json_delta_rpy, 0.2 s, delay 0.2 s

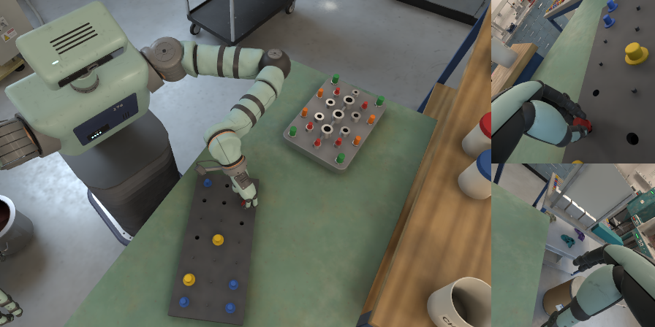R 508 -325 334, 0 0 -100, 98 -21 0, 81, tips 13 -10 103, 18 89 104, 3 90 105. L 560 142 44, -1 0 -100, -100 1 1, 5, tips 12 -31 104, 21 -49 106, 5 -48 105. Base. Camera 845 -125 908, -37 35 -86, 68 74 1

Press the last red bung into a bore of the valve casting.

{"left": {"position": {"x": -2.3, "y": 30.7, "z": 26.1}, "rotation": {"roll": 0.0, "pitch": -0.1, "yaw": 4.1}, "grip": 0.00, "index": {"index_x": -0.4, "index_y": 0.8, "index_z": -0.9}}}
